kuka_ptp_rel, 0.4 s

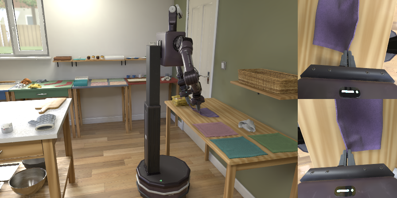R joints -10 47 -52 114 -13 -52 -10, 272 -120 71, 26 17 -95, 96 -6 26, 2. L joints 59 46 -131 112 0 -36 -147, 275 100 71, 25 -34 -91, -97 -7 -24, 1. Torso joints 932. Base. Camera -556 -1789 676, 22 94 -27, 97 -23 0

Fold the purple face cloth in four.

R: PTP_REL {A1 -0.46, A2 0.72, A3 4.81, A4 3.75, A5 -7.87, A6 -2.24, A7 4.89}
R: GRIP(0.0)
L: PTP_REL {A1 0.80, A2 3.88, A3 4.57, A4 4.10, A5 -5.76, A6 -0.74, A7 0.37}
L: GRIP(0.0)
SET_torso({t1 -1.1})
